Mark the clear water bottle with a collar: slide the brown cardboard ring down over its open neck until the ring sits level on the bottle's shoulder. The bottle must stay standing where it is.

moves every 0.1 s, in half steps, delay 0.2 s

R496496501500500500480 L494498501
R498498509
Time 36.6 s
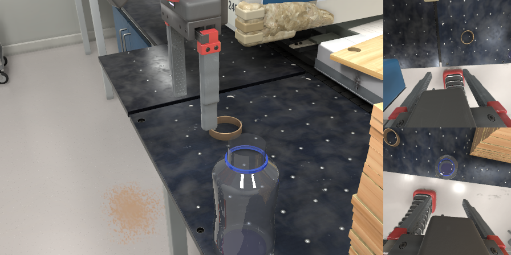C533 R496568363500600500541500409080e450506348 L476568489500600500541500409080e429504472

R500502522500500500460
R503512546500500498500e513512534
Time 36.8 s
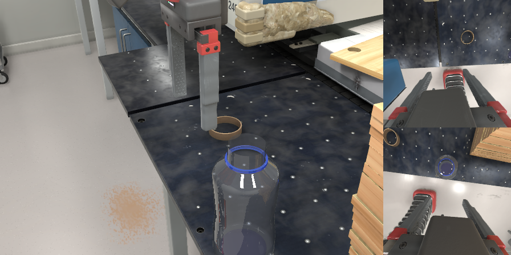C533 R496568363500600500541500409080e450506348 L476568489500600500541500409080e429503472

R508524572500500498460e518526551 L494498499e500504500
R511538596501500496500e521546567 Le498504500
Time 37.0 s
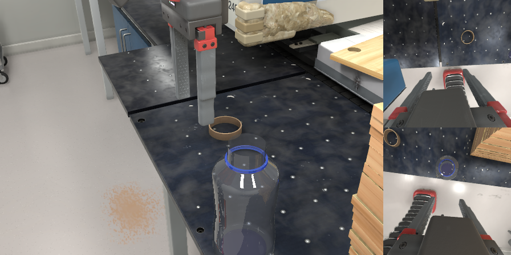C533 R497569364500600500541500409054e450506348 L476568489499600500541500409080e429502472

R514552613503500493500e520552580 Le498504500
R516564623502500491500e516552582
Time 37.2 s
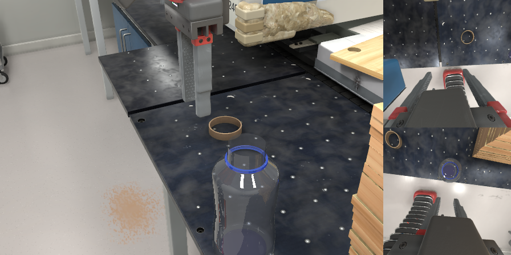C533 R497570368500600500541500409033e451508351 L476568489500600500541500409080e429502472

R517572625504502489500e510550584 Le500504502
R516576623504502487500e506558582 Le501504506
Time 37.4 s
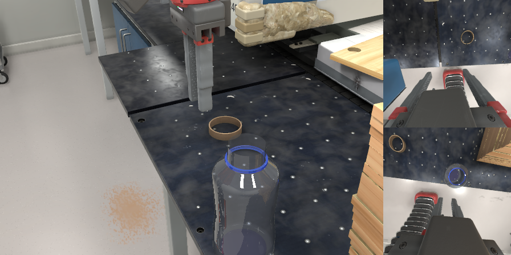C533 R499575379502600501541500409022e453511357 L476568489500600500541500409080e429502472

R516582621505502485500e503562579 Le500508508
R514580613507502484500e500558573 Le499502506
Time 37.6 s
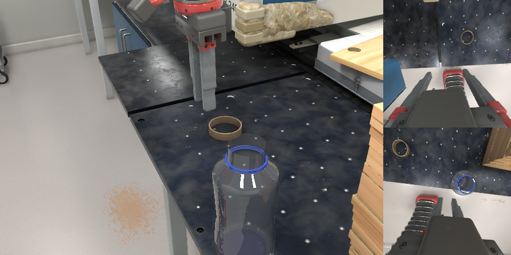C533 R501581388504600502540500409022e453515363 L476568489500600500541500409080e429502471

R516574603507502484500e493570569
R512568591507502484500e489588569
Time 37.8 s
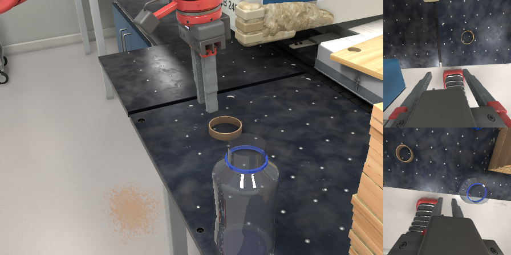C533 R502587397507600503540500408022e454520370 L476568489500600500541500409080e429503472

R512568591507500482500e481604579 Le501498506
R512572591507502482500e473604583
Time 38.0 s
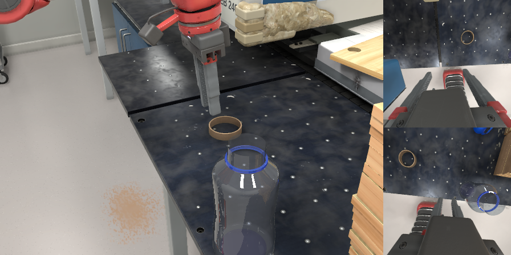C533 R503592403510599504540500408022e453524375 L476568489500600500541500409080e429503472

R513580597508502480500e471598581
R515584605510504478500e468598586
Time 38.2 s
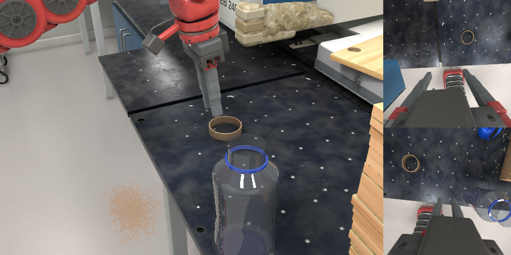C533 R504597410514599506540500408022e452532380 L476568489500600500541500409080e429501472

R515588609509502474500e460604596
R517590615511502471500e451614605
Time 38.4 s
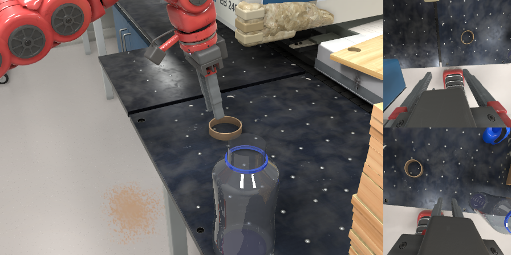C533 R506605419520598508539500408022e450539387 L476568489500600500541500409080e429503472

R516592613510504469500e448618608
R518592611510504469500e450614599
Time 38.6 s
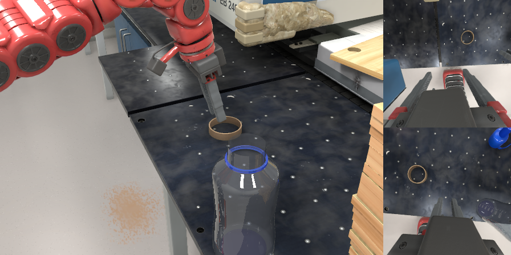C533 R507610426524597510538500408022e448547393 L476568489500600500541500409080e429503472

R517590607510504469500e459598580
R522580600512504467500e471580559
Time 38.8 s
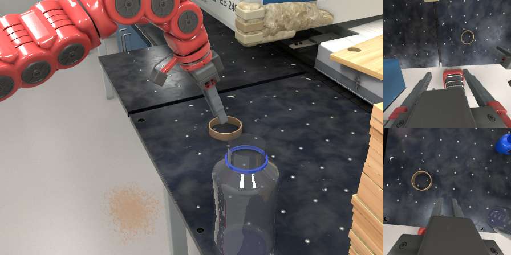C533 R509616435531594513538501407022e444555402 L476568489500600500541500409080e429503472

R519568586511502471500
R515550566509502476500
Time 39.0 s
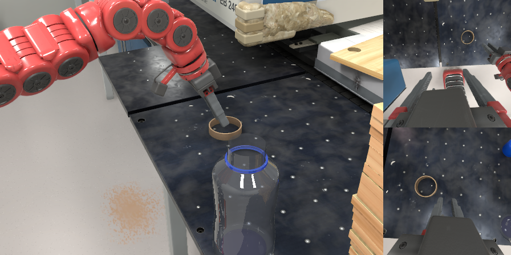C533 R511626445539591515537500407022e440563409 L476568489500600500541500409080e429503472

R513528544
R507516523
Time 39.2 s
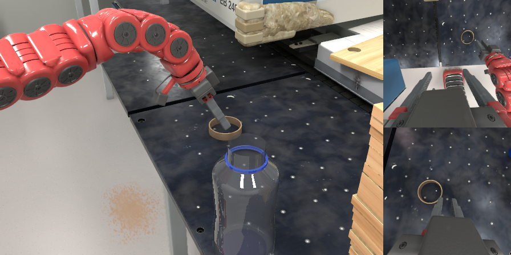C533 R512631452546587517536500407022e438568412 L476568489500600500541500409080e429502472

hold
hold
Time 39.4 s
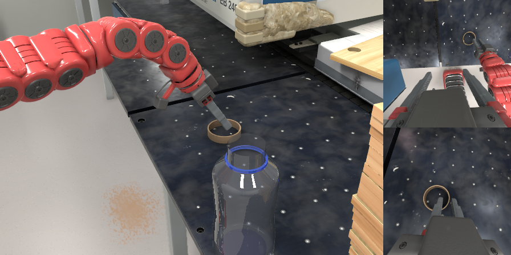C533 R513633455549585518536500407022e438571414 L476568489500600500541500409080e429502472

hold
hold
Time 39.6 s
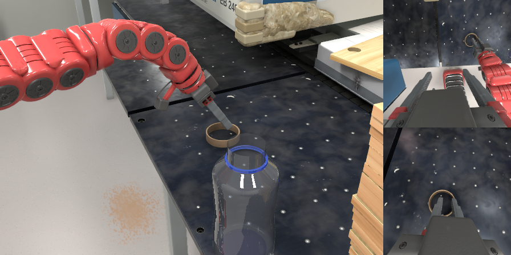C533 R513634457550584519536500407022e438571415 L476568489500600500541500409080e429502472

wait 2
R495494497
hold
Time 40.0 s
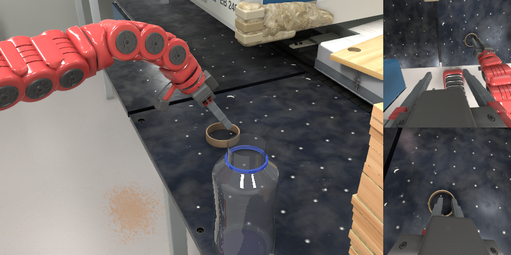C533 R513634457551584519535500407022e438572415 L476568489500600500541500409080e429502472

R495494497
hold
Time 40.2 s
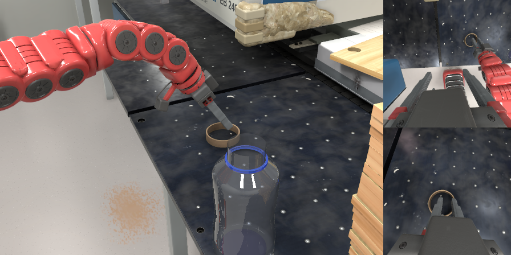C533 R513634457551584519535500407022e438572415 L476568489500600500541500409080e429502472

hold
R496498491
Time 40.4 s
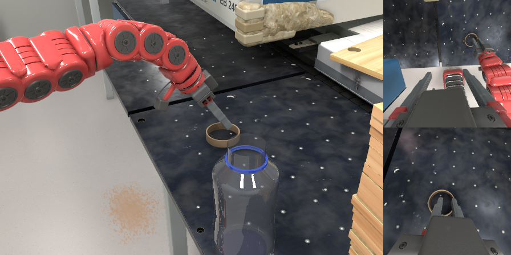C533 R513634456551584519535500406022e437572415 L476568489500600500541500409080e429502472

R494500481
R495510466
R499518462500500498500
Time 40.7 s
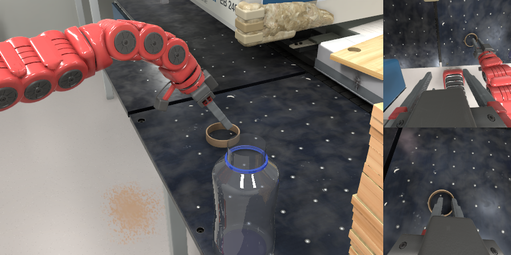C533 R513634456551584519535500406022e437572415 L476568489500600500541500409080e429502472

R504530467
R508534478500500498492
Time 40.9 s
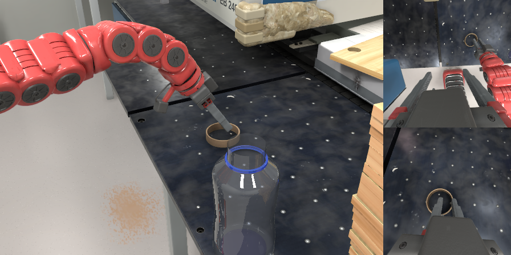C533 R513634454550584519535500407022e436573414 L476568489500600500541500409080e429502472

R508532490500500500500
R505526497
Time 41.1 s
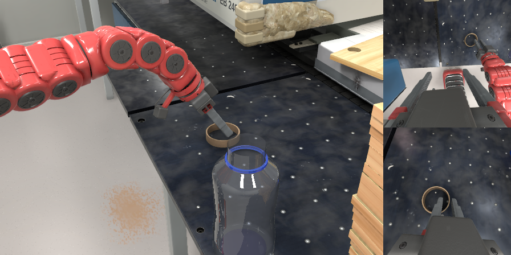C533 R513637451551584519535500406022e435575412 L476568489500600500541500409080e429502472

hold
R498510500
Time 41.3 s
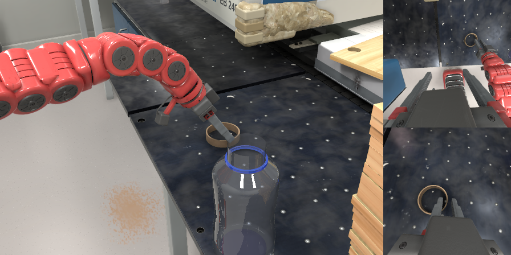C533 R514639450551584519535500406022e436576411 L476568489500600500541500409080e429502472

hold
R498498500500500500486
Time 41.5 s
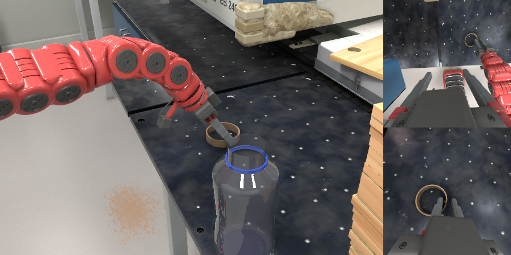C533 R515641450551584519535500406022e437576411 L476568489500600500541500409080e429502472

hold
hold
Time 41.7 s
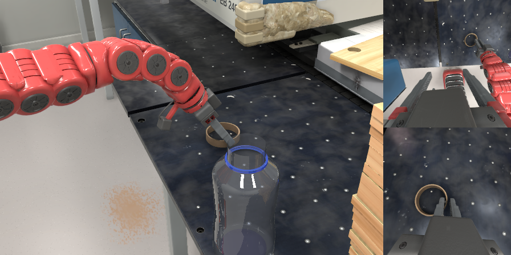C533 R515642450551584519535500406014e437577411 L476568489500600500541500409080e429502472

hold
hold
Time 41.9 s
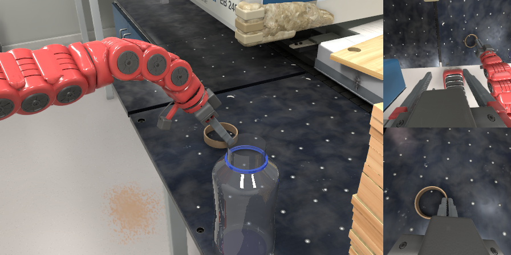C533 R515642450551584519535500406003e438576410 L476568489500600500541500409080e429502472

R496496499
hold
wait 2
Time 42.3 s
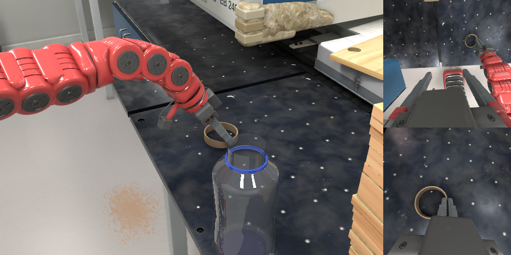C533 R515642450551584519535500406003e438576411 L476568489500600500541500409080e429502472

hold
hold
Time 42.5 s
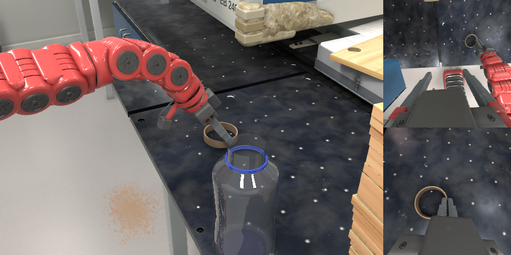C533 R515642450551584519535500406003e437577411 L476568489500600500541500409080e429502472

R496498501
R496498503
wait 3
